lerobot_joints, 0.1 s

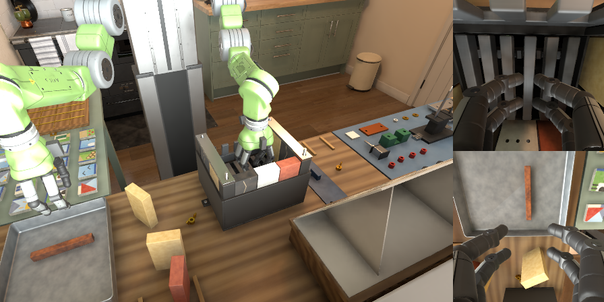R joints 25 1 42 70 118 150 -88, 480 -387 192, 0 0 -100, -100 0 0, 51, tips 18 -34 146, 18 33 146, -18 34 147, -18 -33 146. L joints -13 -12 52 56 140 117 63, 479 103 90, 1 0 -100, 1 100 0, 12, tips 18 14 145, 18 -14 145, -18 -14 145, -18 13 145. Torso joints 833. Base. Camera 979 -189 631, -71 29 -64, 39 92 -1
{"right_j1.pos": 25.3, "right_j2.pos": 1.4, "right_j3.pos": 42.5, "right_j4.pos": 69.8, "right_j5.pos": 117.7, "right_j6.pos": 150.4, "right_j7.pos": -87.5, "right_grip.pos": 41, "right_thumb_x.pos": 18.5, "right_thumb_y.pos": -33.9, "right_thumb_z.pos": 146.5, "right_index_x.pos": 18.4, "right_index_y.pos": 33.3, "right_index_z.pos": 146.4, "right_middle_x.pos": -18.4, "right_middle_y.pos": 33.7, "right_middle_z.pos": 146.6, "right_ring_x.pos": -18.4, "right_ring_y.pos": -33.3, "right_ring_z.pos": 146.4, "left_j1.pos": -13.4, "left_j2.pos": -12.4, "left_j3.pos": 51.6, "left_j4.pos": 56.4, "left_j5.pos": 140.5, "left_j6.pos": 117.1, "left_j7.pos": 63.4, "left_grip.pos": 9, "left_thumb_x.pos": 18.2, "left_thumb_y.pos": 13.7, "left_thumb_z.pos": 145.1, "left_index_x.pos": 18.4, "left_index_y.pos": -14.0, "left_index_z.pos": 145.3, "left_middle_x.pos": -18.4, "left_middle_y.pos": -14.2, "left_middle_z.pos": 144.9, "left_ring_x.pos": -18.4, "left_ring_y.pos": 13.2, "left_ring_z.pos": 145.2, "t1.pos": 833.3, "forward.pos": 0.0, "left.pos": 0.0, "turn_left.pos": 0.0}

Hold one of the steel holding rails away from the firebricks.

{"right_j1.pos": 25.3, "right_j2.pos": 1.4, "right_j3.pos": 42.5, "right_j4.pos": 69.8, "right_j5.pos": 117.7, "right_j6.pos": 150.4, "right_j7.pos": -87.5, "right_grip.pos": 41, "right_thumb_x.pos": 18.5, "right_thumb_y.pos": -33.6, "right_thumb_z.pos": 146.4, "right_index_x.pos": 18.4, "right_index_y.pos": 33.3, "right_index_z.pos": 146.5, "right_middle_x.pos": -18.4, "right_middle_y.pos": 33.2, "right_middle_z.pos": 146.7, "right_ring_x.pos": -18.4, "right_ring_y.pos": -34.1, "right_ring_z.pos": 146.5, "left_j1.pos": -13.4, "left_j2.pos": -12.9, "left_j3.pos": 53.5, "left_j4.pos": 56.8, "left_j5.pos": 139.0, "left_j6.pos": 119.7, "left_j7.pos": 61.9, "left_grip.pos": 13, "left_thumb_x.pos": 18.2, "left_thumb_y.pos": 15.8, "left_thumb_z.pos": 146.1, "left_index_x.pos": 18.4, "left_index_y.pos": -17.0, "left_index_z.pos": 146.2, "left_middle_x.pos": -18.4, "left_middle_y.pos": -16.2, "left_middle_z.pos": 145.9, "left_ring_x.pos": -18.4, "left_ring_y.pos": 16.2, "left_ring_z.pos": 146.2, "t1.pos": 833.2, "forward.pos": 0.0, "left.pos": 0.0, "turn_left.pos": 0.0}
